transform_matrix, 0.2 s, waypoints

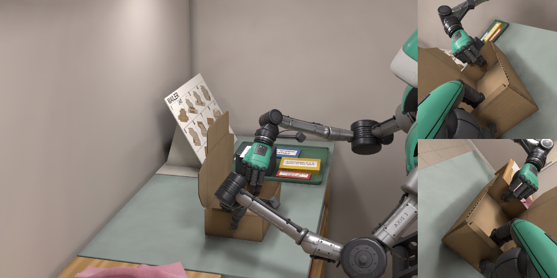R 557 -108 43, 19 7 -98, -2 100 7, 3, tips 15 41 121, 22 59 124, 7 59 123, -10 44 56, -22 42 51. L 561 126 44, 19 -25 -95, -1 97 -26, 3, tips 15 -37 122, 23 -55 125, 7 -56 125, -10 -42 59, -22 -40 53. Base. Camera 232 1517 736, 26 -91 -31, -96 -27 -1
right matrix: -0.982 -0.023 0.187 0.557 -0.009 0.997 0.071 -0.108 -0.188 0.068 -0.980 0.043; gripper: 0.003; thumb: 0.015 0.041 0.121; index: 0.022 0.059 0.124; middle: 0.007 0.059 0.123; ring: -0.010 0.044 0.056; little: -0.022 0.042 0.051
left matrix: -0.981 -0.008 0.192 0.561 -0.057 0.966 -0.254 0.126 -0.183 -0.260 -0.948 0.044; gripper: 0.003; thumb: 0.015 -0.037 0.122; index: 0.023 -0.055 0.125; middle: 0.007 -0.056 0.125; ring: -0.010 -0.042 0.059; little: -0.022 -0.040 0.053
base: 0.000 0.000 0.000

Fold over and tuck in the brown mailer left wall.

right matrix: -0.985 -0.020 0.171 0.555 -0.009 0.998 0.066 -0.110 -0.172 0.064 -0.983 0.033; gripper: 0.000; thumb: 0.020 0.069 0.105; index: 0.021 0.046 0.119; middle: 0.006 0.046 0.116; ring: -0.010 0.043 0.056; little: -0.021 0.041 0.052
left matrix: -0.986 -0.011 0.169 0.561 -0.023 0.998 -0.066 0.124 -0.168 -0.069 -0.983 0.051; gripper: 0.000; thumb: 0.019 -0.063 0.110; index: 0.021 -0.041 0.119; middle: 0.005 -0.041 0.118; ring: -0.011 -0.042 0.058; little: -0.021 -0.040 0.053
